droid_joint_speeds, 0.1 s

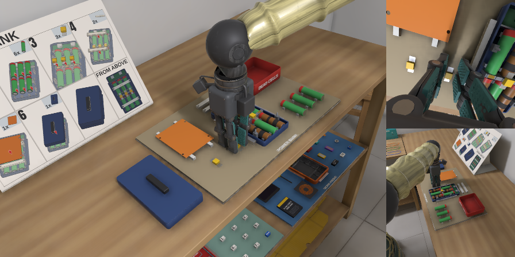R joints 114 0 72 92 -66 -74 64, 628 267 28, 0 -1 -100, 35 -94 0, 20. Torso joints 438. Camera 103 533 556, 73 -24 -64, -39 -92 -9

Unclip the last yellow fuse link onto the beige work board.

[0.04, 0.01, 0.02, 0.00, 0.03, -0.02, -0.01, 0.82, 0.001]
